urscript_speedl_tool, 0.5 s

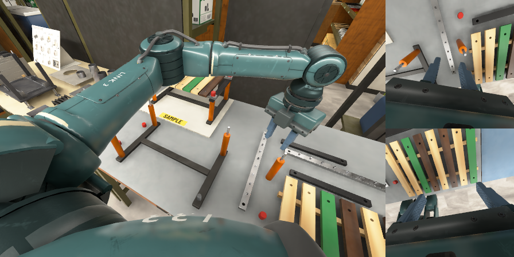R 477 256 -7, 0 100 0, 87 0 -49, 110. L 238 331 291, 0 100 0, 55 0 -84, 41. Base. Head 30 45. Camera 517, 0 70 71, 100 0 0

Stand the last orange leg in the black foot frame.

speedl(in_tool([0.000, 0.000, 0.000, 0.00, 0.00, 0.00]), a=5) # right
rq_move(0) # right
speedl(in_tool([0.030, 0.061, 0.005, -0.01, 0.01, 0.09]), a=5) # left
rq_move(161) # left
set_base([0.000, 0.000, 0.000])
set_head([0.00, 0.00])
